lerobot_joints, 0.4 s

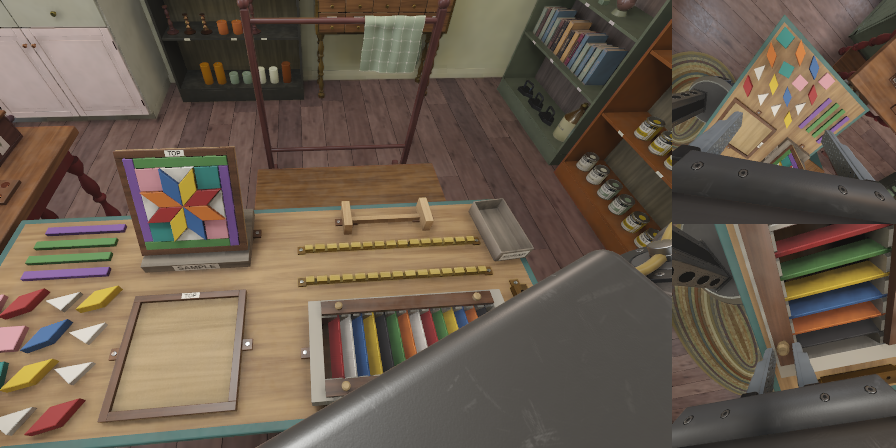R joints 36 83 -122 129 -5 -43 -150, 113 -412 92, -1 -1 -100, 92 -39 0, 25. L joints 117 32 -135 50 -82 35 -162, 640 515 431, -2 -1 -100, 99 11 -2, 110. Torso joints 911. Camera 141 5 803, 52 -30 -80, -46 -89 3
{"right_j1.pos": 35.9, "right_j2.pos": 83.0, "right_j3.pos": -122.0, "right_j4.pos": 128.8, "right_j5.pos": -4.7, "right_j6.pos": -43.3, "right_j7.pos": -150.0, "right_grip.pos": 23, "left_j1.pos": 116.6, "left_j2.pos": 31.8, "left_j3.pos": -135.2, "left_j4.pos": 50.3, "left_j5.pos": -82.1, "left_j6.pos": 35.3, "left_j7.pos": -161.9, "left_grip.pos": 100, "t1.pos": 911.4}

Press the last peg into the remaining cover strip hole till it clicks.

{"right_j1.pos": 35.9, "right_j2.pos": 82.8, "right_j3.pos": -122.0, "right_j4.pos": 128.5, "right_j5.pos": -5.1, "right_j6.pos": -42.9, "right_j7.pos": -149.5, "right_grip.pos": 0, "left_j1.pos": 116.4, "left_j2.pos": 31.8, "left_j3.pos": -135.2, "left_j4.pos": 50.2, "left_j5.pos": -82.0, "left_j6.pos": 35.1, "left_j7.pos": -161.6, "left_grip.pos": 100, "t1.pos": 911.4}
